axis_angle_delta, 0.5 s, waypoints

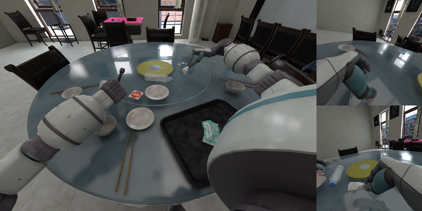R 585 -827 102, 22 64 -73, 97 -8 22, 0, tips 21 48 154, 31 64 155, 6 61 154. L 794 -304 63, 35 -62 -70, -89 -46 -4, 62, tips 21 -17 154, 30 -99 155, 6 -99 155. Camera 230 -60 480, 46 -52 -71, -75 -66 0

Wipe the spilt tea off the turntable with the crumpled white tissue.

right position: -3.4 8.8 -0.1; rotation: 0.89 0.24 -0.40 0.9; thumb: 0.4 3.6 -1.5; index: -0.3 -2.4 -1.1; middle: 0.0 -0.9 -0.5
left position: 0.1 0.0 -0.7; rotation: -0.31 0.95 -0.04 1.4; gripper: 6.3; thumb: 0.0 0.0 0.0; index: 0.0 0.0 0.0; middle: -0.2 -0.1 0.0
